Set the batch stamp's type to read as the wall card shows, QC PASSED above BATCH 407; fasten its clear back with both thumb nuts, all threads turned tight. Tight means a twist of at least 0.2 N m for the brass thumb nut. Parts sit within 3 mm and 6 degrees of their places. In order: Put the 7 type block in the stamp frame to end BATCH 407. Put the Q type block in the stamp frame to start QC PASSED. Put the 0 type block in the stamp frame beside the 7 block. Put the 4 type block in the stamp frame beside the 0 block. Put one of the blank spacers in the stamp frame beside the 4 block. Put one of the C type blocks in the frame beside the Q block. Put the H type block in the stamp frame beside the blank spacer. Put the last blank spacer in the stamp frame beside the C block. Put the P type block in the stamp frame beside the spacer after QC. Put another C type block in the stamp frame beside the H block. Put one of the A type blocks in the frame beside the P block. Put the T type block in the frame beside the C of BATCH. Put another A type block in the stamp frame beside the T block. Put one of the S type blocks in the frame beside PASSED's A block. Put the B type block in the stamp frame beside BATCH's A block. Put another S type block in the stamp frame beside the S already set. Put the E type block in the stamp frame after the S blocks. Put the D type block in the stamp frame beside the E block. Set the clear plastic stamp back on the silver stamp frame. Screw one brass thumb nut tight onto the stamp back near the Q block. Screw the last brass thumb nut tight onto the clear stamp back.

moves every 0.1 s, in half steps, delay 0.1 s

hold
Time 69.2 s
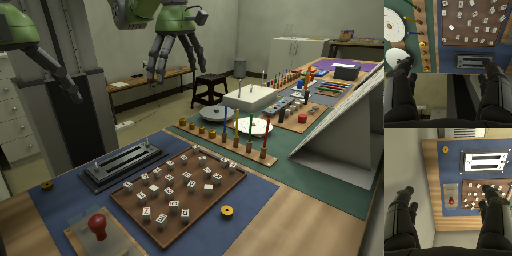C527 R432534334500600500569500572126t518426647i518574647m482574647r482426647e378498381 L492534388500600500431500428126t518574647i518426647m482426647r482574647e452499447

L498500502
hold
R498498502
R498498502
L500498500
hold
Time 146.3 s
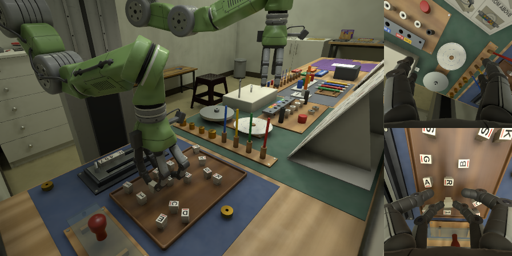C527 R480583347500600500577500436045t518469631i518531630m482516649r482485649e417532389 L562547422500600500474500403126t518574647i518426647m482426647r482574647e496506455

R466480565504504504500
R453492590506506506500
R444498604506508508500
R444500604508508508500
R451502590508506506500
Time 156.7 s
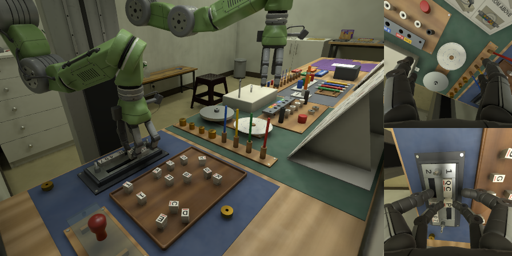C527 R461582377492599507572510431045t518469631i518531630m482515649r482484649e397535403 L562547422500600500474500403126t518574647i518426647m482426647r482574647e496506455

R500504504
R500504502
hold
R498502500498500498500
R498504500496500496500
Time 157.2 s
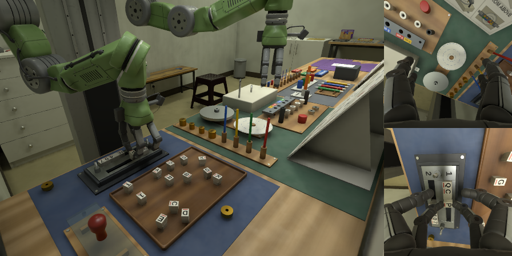C527 R462583377491599508572512432045t518469631i518531630m482515649r482484649e398535403 L562547422500600500474500403126t518574647i518426647m482426647r482574647e496506455

R496506502494500492500
R494508504492500490500
R494506504492500492500
R496504504492500494500
hold
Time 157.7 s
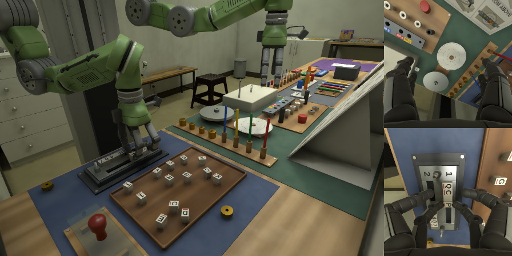C527 R461584378497600503572504431045t518469631i518531630m482515649r482484649e394537405 L562547422500600500474500403126t518574647i518426647m482426647r482574647e496506455

hold
hold
Rm500505500r500495500
hold
Rm500505500r500495500
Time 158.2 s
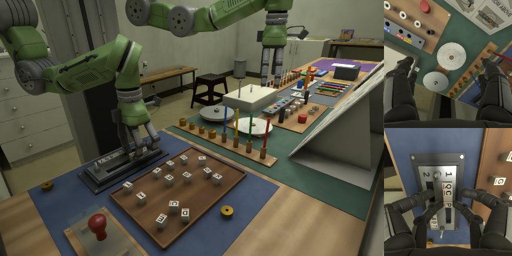C527 R461585378499600501572501431045t518469631i518531630m482517649r482482649e392537406 L562547422500600500474500403126t518574647i518426647m482426647r482574647e496506455

Rm500503499r500497499
hold
Rm500501499
Rm500500499r500500499
Rm500500499
Rr500500499
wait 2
R498488500
R498474500
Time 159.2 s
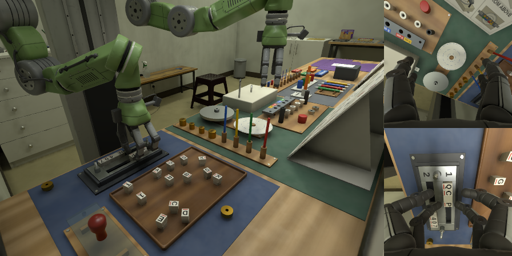C527 R461585378499600501572502431045t518469631i518531630m482521647r482479647e392537406 L562547422500600500474500403126t518574647i518426647m482426647r482574647e496506455

R502462494500496500500
R508460486500492500500
R523472463500482500500
R540486437500472500500
R557496416500462498500
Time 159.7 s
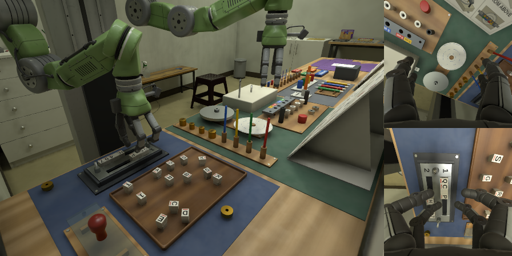C527 R464577374499600501577501436045t518469631i518531630m482521647r482479647e397535404 L562547422500600500474500403126t518574647i518426647m482426647r482574647e496506455

R565498402498456498500
R570500396498452498500
R568500396498452498500
R563504400498454498500
R555510412498460498500
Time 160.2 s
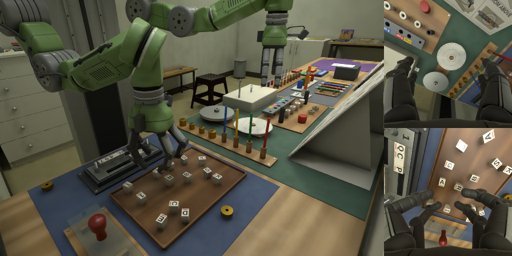C527 R480577350499600501595501469045t518469631i518531630m482521647r482479647e417530390 L562547422500600500474500403126t518574647i518426647m482426647r482574647e496506455

R540516435498470498500
R525516461498482498500
R511514484498490498500
R500510496
R496506502500500498500
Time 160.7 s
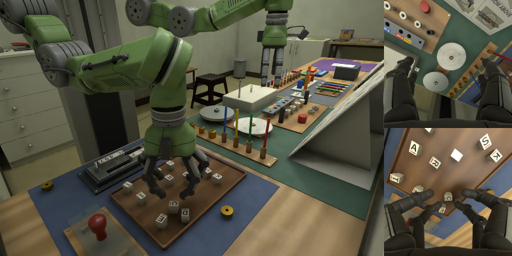C527 R490581334499600500600501492045t518469631i518531630m482521647r482479647e428525380 L562547422500600500474500403126t518574647i518426647m482426647r482574647e496506455

hold
hold
hold
R500510502
R500520504
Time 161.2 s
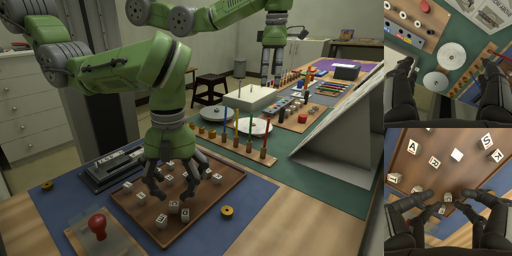C527 R490582335500600500600500492045t518469631i518531630m482521647r482479647e428525380 L562547422500600500474500403126t518574647i518426647m482426647r482574647e496506455

R498524504
R498522502
hold
hold
hold
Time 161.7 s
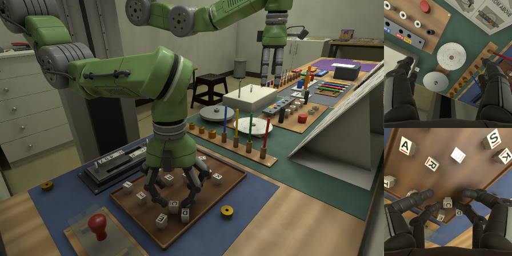C527 R490587335500600500600500492045t518469631i518531630m482521647r482479647e428526380 L562547422500600500474500403126t518574647i518426647m482426647r482574647e496506455

R498500502
Rm500496501r500505500
Rr500504501
Rm500496501r500504501
Rm500495500r500504501
Rm500494500r500505500
Rm500494499r500506499
Rm500493499r500507499
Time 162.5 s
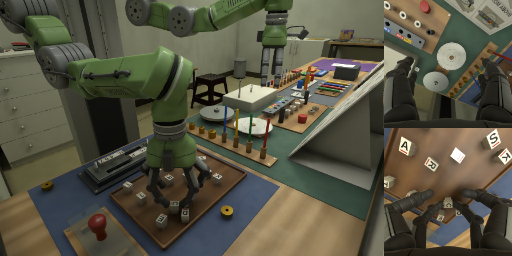C527 R490587335500600500600500492045t518469631i518531630m482516649r482484648e428526380 L562547422500600500474500403126t518574647i518426647m482426647r482574647e496506455

Rm500493498
hold
Rm500493498
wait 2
R496488500
R496474500
R496460504500502500500
R490454514500506500500
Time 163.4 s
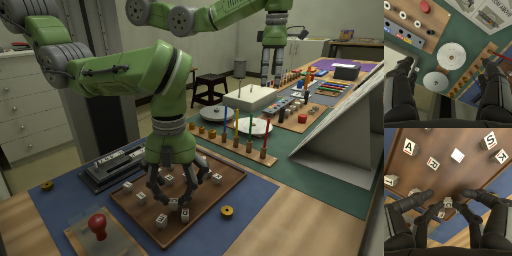C527 R490584335500600500600500492045t518469631i518531630m482515649r482484649e428526380 L562547422500600500474500403126t518574647i518426647m482426647r482574647e496506455

R475464535500514502500
R458478559500522504500
R443492580502530506500
R433498594502538506500
R427502600502540506500
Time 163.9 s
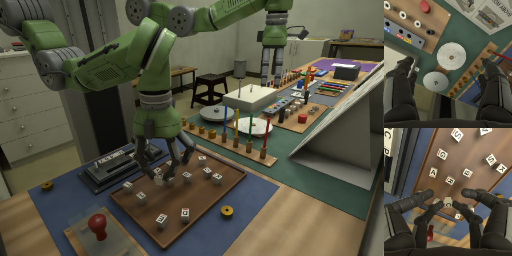C527 R481577348498600500597502474045t518469631i518531630m482515649r482484649e420529387 L562547422500600500474500403126t518574647i518426647m482426647r482574647e496506455

R427502602504542506500
R427502602506542506500
R427502600506540506500
R431502590504536506500
R439502578504532506500
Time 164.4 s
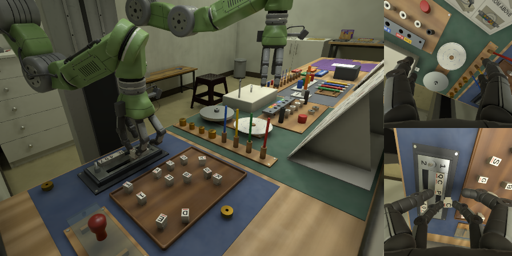C527 R465577371495600504583506445045t518469631i518531630m482515649r482484649e401534402 L562547422500600500474500403126t518574647i518426647m482426647r482574647e496506455

R458504557504524504500
R475506533504514502500
R490512514502506502500
R496518506
R498518502
